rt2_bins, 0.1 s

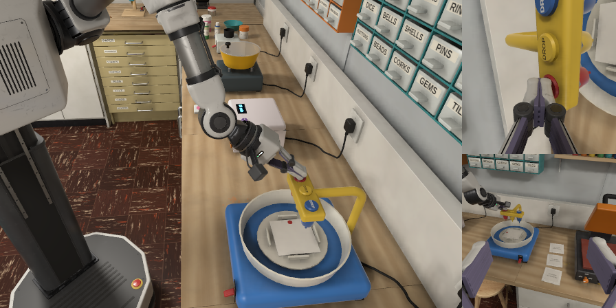R 544 -282 471, 54 84 -7, 84 -53 9, 96. L 712 322 246, 67 47 -57, -46 -33 -82, 0. Camera 911 -186 709, -47 62 -63, 78 62 3

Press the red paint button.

0 128 128 128 128 128 128 0 128 128 134 128 128 128 255
